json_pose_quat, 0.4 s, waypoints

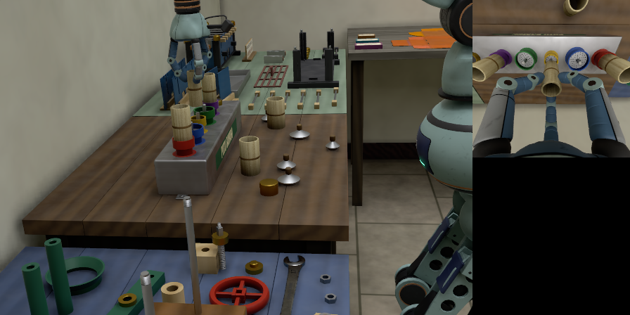R 607 34 1024, 0 0 -100, 49 87 0, 25, tips 0 -21 146, 18 11 146, -18 10 146. Base. Camera 252 1434 1352, 17 -92 -35, -98 -16 -6
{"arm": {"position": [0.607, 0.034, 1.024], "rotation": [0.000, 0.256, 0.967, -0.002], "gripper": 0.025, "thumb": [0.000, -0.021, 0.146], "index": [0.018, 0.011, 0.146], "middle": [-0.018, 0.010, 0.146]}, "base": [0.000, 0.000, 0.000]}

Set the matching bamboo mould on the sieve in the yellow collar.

{"arm": {"position": [0.606, 0.034, 1.007], "rotation": [0.001, 0.256, 0.967, -0.001], "gripper": 0.011, "thumb": [0.000, -0.009, 0.140], "index": [0.003, 0.001, 0.138], "middle": [-0.001, 0.001, 0.138]}}
